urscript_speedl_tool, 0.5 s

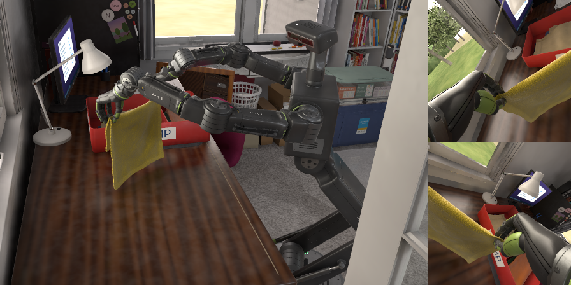R -203 666 1661, -9 99 5, -87 -10 48, 4, tips 16 41 122, 21 60 126, 4 60 125, -12 54 122, -27 55 109. L -334 665 1457, -9 99 6, 83 11 -55, 3, tips 17 -39 123, 22 -57 126, 4 -56 125, -13 -51 122, -27 -52 109. Base. Camera 956, 2 45 89, 100 -5 0

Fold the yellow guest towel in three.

speedl(in_tool([0.001, -0.068, 0.044, 0.04, -0.01, 0.01]), a=5) # right
rq_move(255) # right
set_thumb([0.000, 0.000, 0.000]) # right
set_index([0.000, 0.000, 0.000]) # right
set_middle([0.000, 0.000, 0.000]) # right
set_ring([0.000, 0.000, 0.000]) # right
set_little([0.000, 0.000, 0.000]) # right
speedl(in_tool([0.001, 0.068, 0.043, -0.04, 0.01, 0.00]), a=5) # left
rq_move(255) # left
set_thumb([0.000, 0.000, 0.000]) # left
set_index([0.000, 0.000, 0.000]) # left
set_middle([0.000, 0.000, 0.000]) # left
set_ring([0.000, 0.000, 0.000]) # left
set_little([0.000, 0.000, 0.000]) # left
set_base([0.000, 0.000, 0.000])
